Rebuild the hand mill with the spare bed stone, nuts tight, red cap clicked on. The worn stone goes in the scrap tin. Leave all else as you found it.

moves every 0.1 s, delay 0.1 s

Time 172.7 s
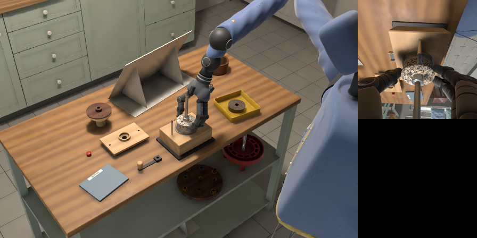C540 R511786593467591474562500421073t500452676i515547678m485548678e621678681

Rt500497500i500503500m500503500
R502495500t500499500i500501500m500501500
R505486502t500492500i500508500m500507500
R510475507t500484500i500516500m500515500
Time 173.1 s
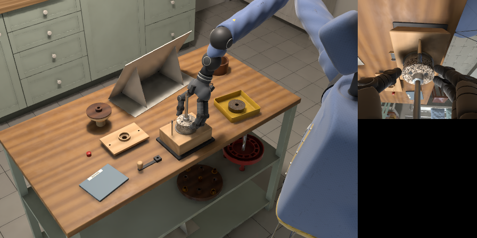C540 R512785593467591474562500421078t500450676i515550678m485550678e622677681

R518471516t500478500i500521500m500521500
R526473525m500515500
R532480537
R534488546e565515507
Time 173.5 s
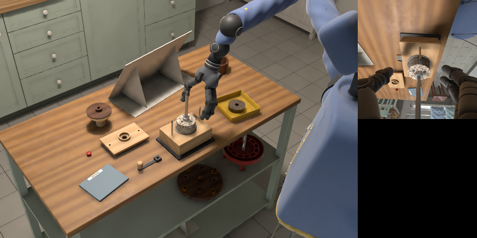C540 R521774602466590474562501421119t500428677i515570679m485570679e636676683

R534495551e564518504
R533499553e558522501
R530502554e554524500
R528505555e549524498
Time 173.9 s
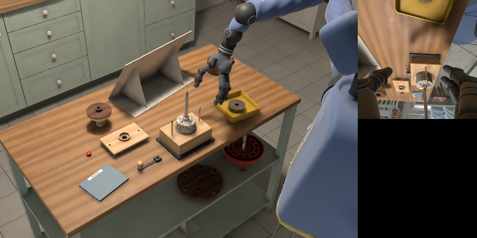C540 R535772625466590474562500421122t500427677i515572678m485571679e663683685

R527506556501500499500e542521496
R525507557
R522508558501500499500
R521510559
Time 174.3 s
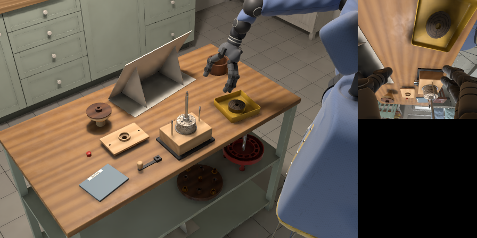C540 R546775649466590473562500422122t500427677i515572678m485571679e683693683

R518509560501500499500
R516509560e512508498
R514510560e506503499
R513511560e501502500
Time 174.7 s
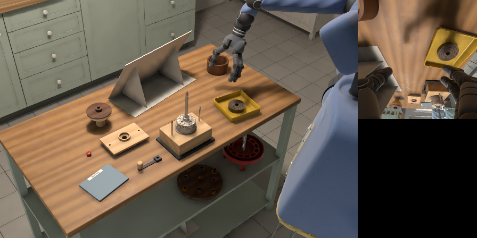C540 R554779675466590473563500422122t500427677i515572678m485571679e691699681

R511512561e493498501
R509511561e487497503
R506510561e481494504
R504512561
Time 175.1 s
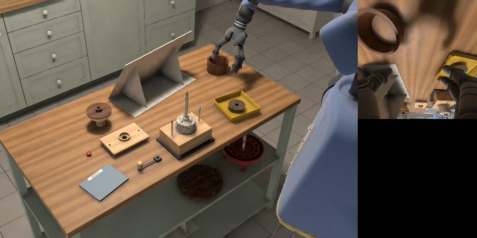C540 R558784702466590472563499422122t500427676i515572678m485571679e689698682

R501511559
R499510555502500499500
R498508543
R497505530
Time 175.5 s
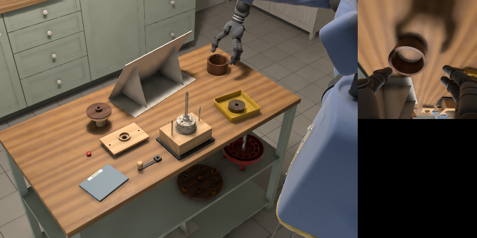C540 R558789727467590472563499422122t500427676i515572678m485571679e678695684

R499502515
R500499504
hold
hold
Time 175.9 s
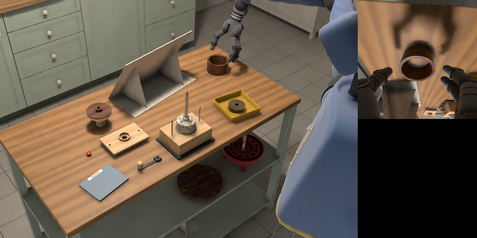C540 R558790733467591473563500422122t500427676i515572678m485571679e672694685

hold
hold
R500498498
R500498498
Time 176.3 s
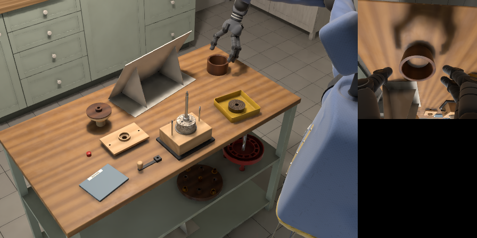C540 R557790733467591474563500422122t500427676i515572678m485571679e672694685

hold
hold
R497506496
R494514493
R492518492e491513503
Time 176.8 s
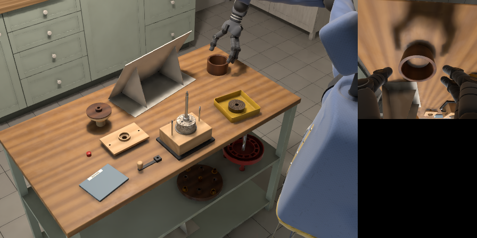C540 R556793732467591474563500422122t500427676i515572678m485571679e671694685

R493518493t500505500i500497500m500497500
R495515494i500496500m500496500
R496509494i500496500
R498503496i500499500m500500499
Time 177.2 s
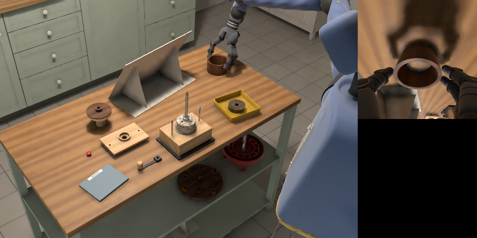C540 R553800730467591474563500422115t500431676i515569678m485568678e669698686

Rt500504501i500498500m500498500
Rt500498500i500499500m500499500
Rt500502500i500496500m500496500
Rt500506500i500494500m500494500
Rt500508501i500493501m500493501
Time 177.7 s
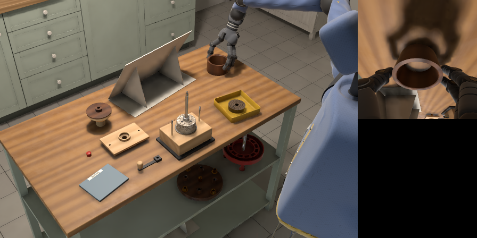C540 R553801729467591474563500422112t500432677i515567678m485566678e669699686

Rt500508501i500493501m500494501
Ri500493500m500494500
hold
Rt500508500i500493500
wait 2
R500484498
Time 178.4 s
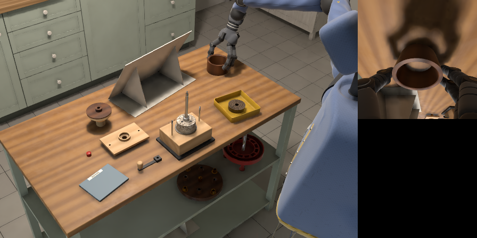C540 R553801729467591474562500422107t500435677i515564678m485563678e669699686

R501469496
R501456485
R502450472
R501450461e516491496
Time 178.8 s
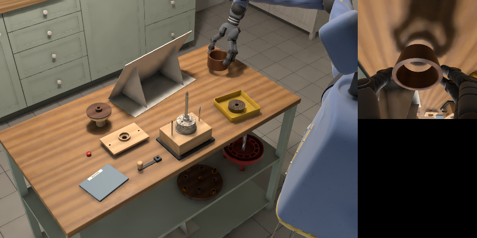C540 R553791727467591474562501422107t500434677i515564678m485563678e673697685

R500455454e516492496
R498461449e513497497
R497464447e512497497
R495466446e509498498
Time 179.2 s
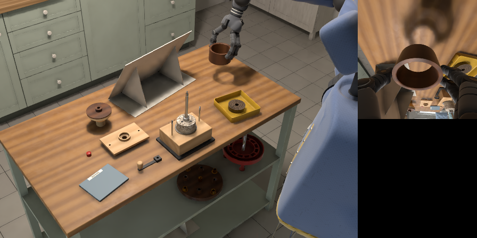C540 R553772709467591475562501422107t500434677i515564678m485563678e682694683

R494467444498500500500e506496498
R492470443
R490471442
R488472442
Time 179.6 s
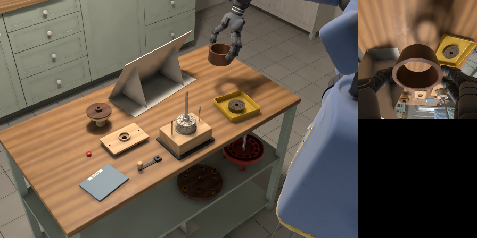C540 R551759686467591475562501421107t500434677i515564678m485563678e685693682

R487474442e491487500
R485475442
R484475442
R482477442
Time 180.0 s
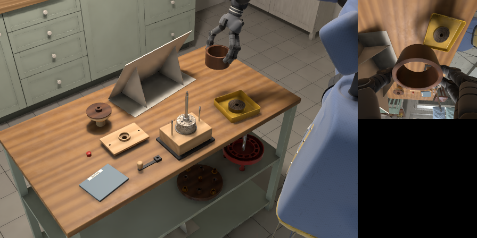C540 R545748661467591475562501421107t500434677i515564678m485563678e681687682

R481478442e478483501
R479479442e475480500
R477479442e470478499
R475480442e467477498
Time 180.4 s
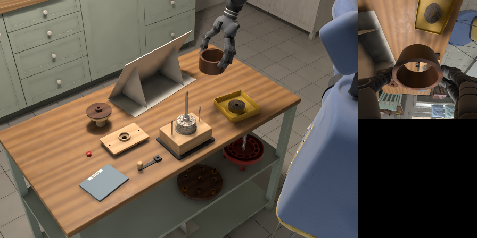C540 R537739637467591475562501421107t500434677i515564678m485563678e670678682

R474482443e464478497
R472484444e460478495
R470486444499499501500e457478493
R469490447e456480491
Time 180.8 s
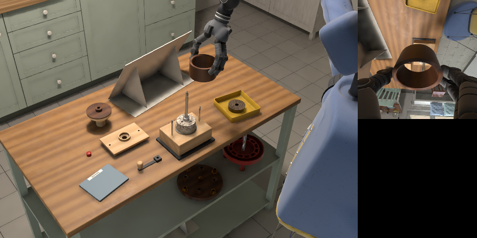C540 R526732614467591475562500421107t500434677i515564678m485563678e652666680

R470493451499500501500e457484491
R476500463e466492493
R483505476e478499497
R492505488
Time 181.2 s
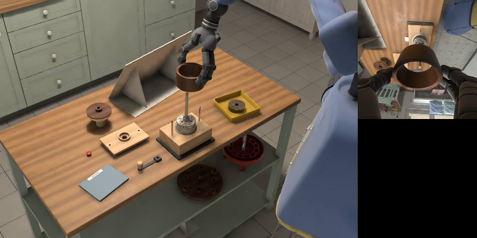C540 R513730595467591475562501421107t500434677i515564678m485563678e633657676

R498502495
R501501498
hold
hold
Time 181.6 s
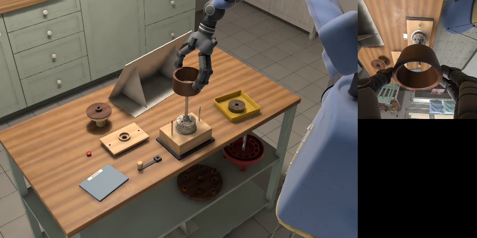C540 R511732592467591474562500422107t500434677i515564678m485563678e630658676

hold
R500499498
hold
hold
hold
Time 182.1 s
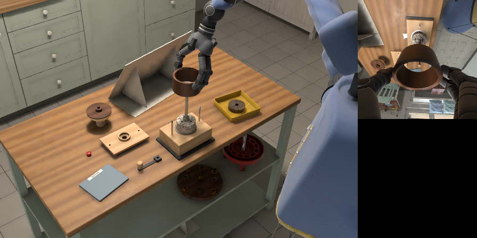C540 R511733592467591474562500422107t500434677i515564678m485563678e630658676

hold
hold
R501498498
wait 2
R501513498
R501530498
R501544499e496522507
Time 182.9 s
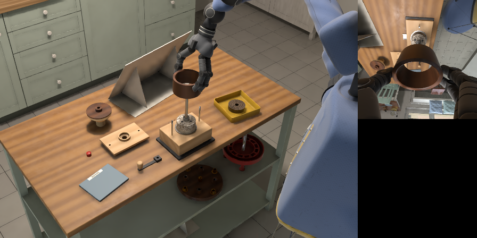C540 R511737592467591474562500422107t500434677i515564678m485563678e630659676

R502551499501500500500e495523507
R502555499e493527508
R502555498e493530508
R502551498500500500500e494529508
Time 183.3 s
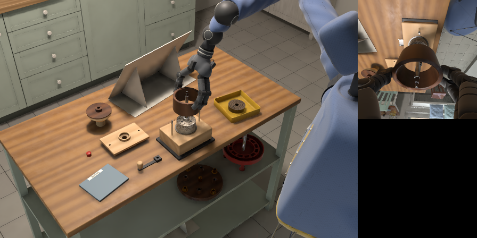C540 R511759592467591474562500422107t500434677i515564678m485563678e626668679

R502546499e494527506
R501535499e497521505
R501524499
R501510499
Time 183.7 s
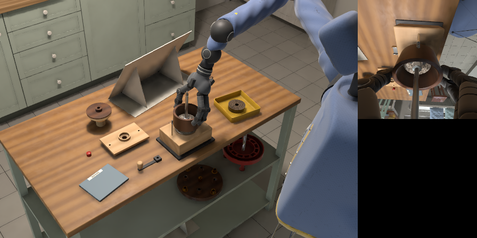C540 R512778592468591474562500422107t500434677i515564678m485563678e622678681

R501502499
hold
hold
R500499499
R499500499
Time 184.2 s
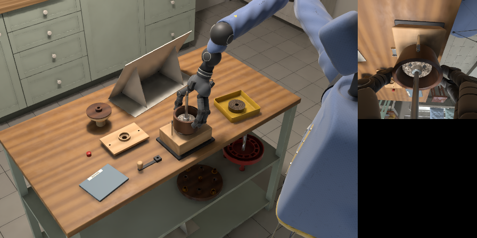C540 R512780592467591474562500422107t500434677i515564678m485563678e622680682

R499502499
R500503499
R500504499
R500504498
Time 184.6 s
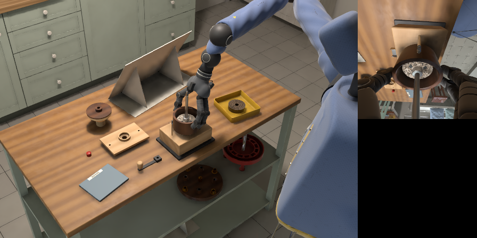C540 R511781592467591474562500422107t500434677i515564678m485563678e621681682

R501504498
R501504499
R501503499
hold
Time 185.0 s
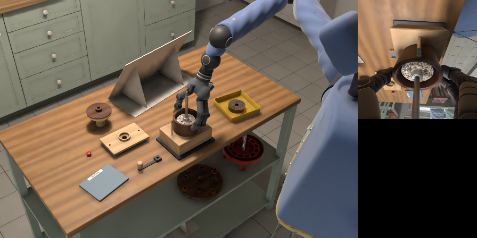C540 R511784592467591474562500422107t500434677i515564678m485563678e621683682

hold
Rt500504500i500497500m500497500
R501499499t500501500i500501500m500501500
Rt500499500i500502500m500502500
R501498499t500497500i500503500m500503500
Rt500496500i500504500m500504500
R501495499t500501500i500499500m500499500
R505485502t500493500i500507500m500508500
R509473505t500492500i500507500m500508500e519489501
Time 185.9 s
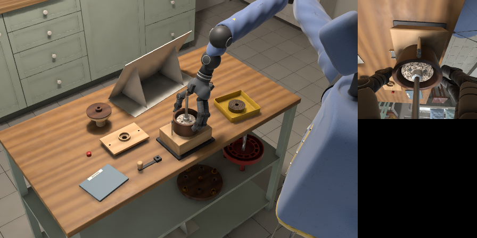C540 R511783592467591474562500422114t500431677i515568678m485567678e621683682

R510461505501500499500t500493500i500507500m500508500e518482499
R505454501502500498500e509475495
R490457492503500496500e485469488
R473465482504500495500e459471482
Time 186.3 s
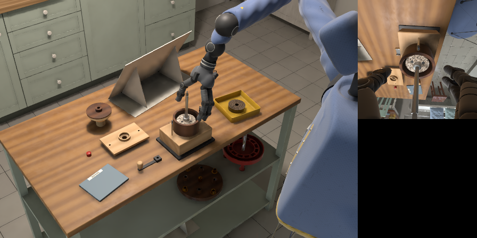C540 R515768595468591475562501422128t500424677i515574678m485575678e627675681

R458478478505500494500e440479477
R450490480505500493500e433485473
R446502485505500493500e432487468
R443510490506500493500e431489463
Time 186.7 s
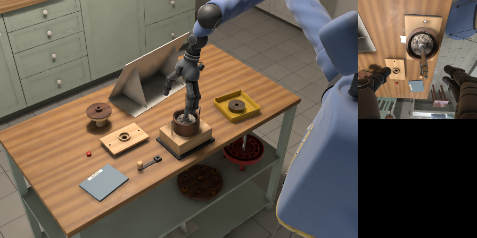C540 R499759588476595481562500422129t500424677i515575678m485575678e604664671

R443518497507500493500e433496461
R445525503508500493500e437502461
R449532509508500493500e443509463
R454538513507500494500e448515465
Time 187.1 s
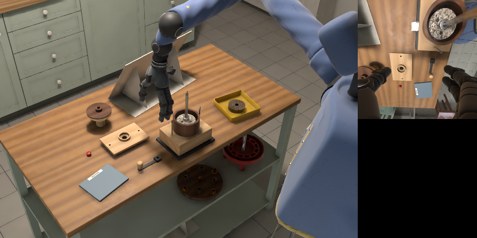C540 R475767587488599489562499422129t500424677i515575678m485575678e575661655

R462543515506501495500e455521470
R471546514506501496500e462523474
R482543510505500497500
R491534506
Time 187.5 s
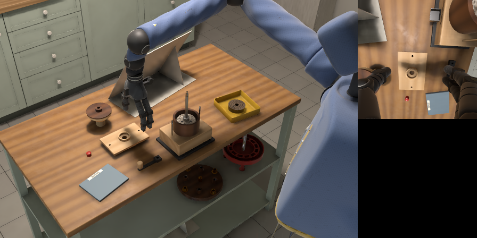C540 R458785593499600497562498422129t500424677i515575678m485575678e554668641

R498520503502500500500
R501507500
hold
hold
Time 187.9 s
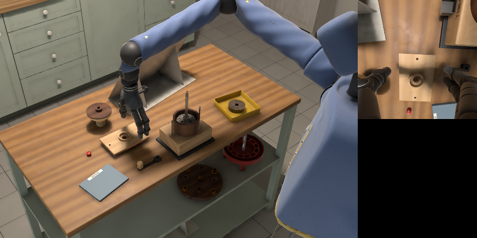C540 R455795595500600499562499422129t500424677i515575678m485575678e550674638

R500508499
R500518499
R500523499
R500521499t500505500i500496500m500496500
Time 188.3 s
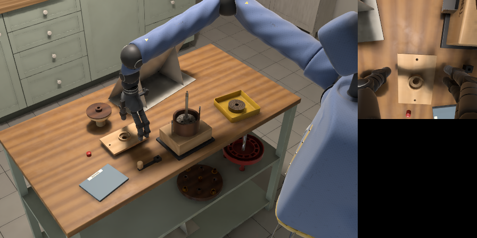C540 R455799594500600500562500422129t500424677i515575678m485575678e549677639

R501518499i500495500m500495500
R501512499t500503500i500501500m500499500
R500505499t500506501i500496501m500496501
Rt500501500i500498500m500498500
